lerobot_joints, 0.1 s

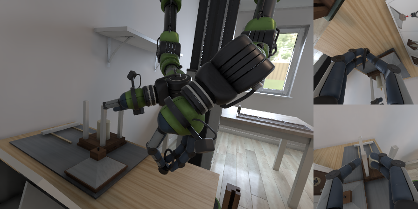R joints -31 19 54 -75 -83 -148, 525 -193 189, -15 -91 -38, -99 16 -1, 21, tips 0 -19 145, 12 19 147, -12 19 147. L joints -7 26 54 43 -60 131, 621 58 129, -17 -23 -96, 69 -72 4, 5, tips 0 10 145, 12 -12 148, -12 -11 147. Torso joints 813. Base. Camera 907 157 314, -88 -42 -20, -45 89 11
{"right_j1.pos": -31.0, "right_j2.pos": 18.6, "right_j3.pos": 54.3, "right_j4.pos": -74.6, "right_j5.pos": -83.2, "right_j6.pos": -148.5, "right_grip.pos": 17, "right_thumb_x.pos": 0.0, "right_thumb_y.pos": -19.4, "right_thumb_z.pos": 145.1, "right_index_x.pos": 11.5, "right_index_y.pos": 18.7, "right_index_z.pos": 146.8, "right_middle_x.pos": -11.5, "right_middle_y.pos": 18.6, "right_middle_z.pos": 146.5, "left_j1.pos": -6.7, "left_j2.pos": 26.3, "left_j3.pos": 54.2, "left_j4.pos": 43.4, "left_j5.pos": -60.1, "left_j6.pos": 130.8, "left_grip.pos": 4, "left_thumb_x.pos": 0.0, "left_thumb_y.pos": 10.4, "left_thumb_z.pos": 145.1, "left_index_x.pos": 11.5, "left_index_y.pos": -12.0, "left_index_z.pos": 147.9, "left_middle_x.pos": -11.5, "left_middle_y.pos": -10.6, "left_middle_z.pos": 147.4, "t1.pos": 813.1, "forward.pos": 0.0, "left.pos": 0.0, "turn_left.pos": 0.0}

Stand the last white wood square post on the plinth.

{"right_j1.pos": -29.2, "right_j2.pos": 15.8, "right_j3.pos": 65.2, "right_j4.pos": -73.1, "right_j5.pos": -88.7, "right_j6.pos": -146.8, "right_grip.pos": 17, "right_thumb_x.pos": 0.0, "right_thumb_y.pos": -18.9, "right_thumb_z.pos": 145.2, "right_index_x.pos": 11.5, "right_index_y.pos": 18.8, "right_index_z.pos": 146.7, "right_middle_x.pos": -11.5, "right_middle_y.pos": 18.5, "right_middle_z.pos": 146.4, "left_j1.pos": -6.7, "left_j2.pos": 26.3, "left_j3.pos": 54.1, "left_j4.pos": 43.3, "left_j5.pos": -60.1, "left_j6.pos": 130.9, "left_grip.pos": 0, "left_thumb_x.pos": 0.0, "left_thumb_y.pos": -19.5, "left_thumb_z.pos": 126.2, "left_index_x.pos": 11.5, "left_index_y.pos": 15.0, "left_index_z.pos": 132.9, "left_middle_x.pos": -11.5, "left_middle_y.pos": 15.4, "left_middle_z.pos": 133.4, "t1.pos": 813.0, "forward.pos": 0.0, "left.pos": -0.1, "turn_left.pos": 0.0}
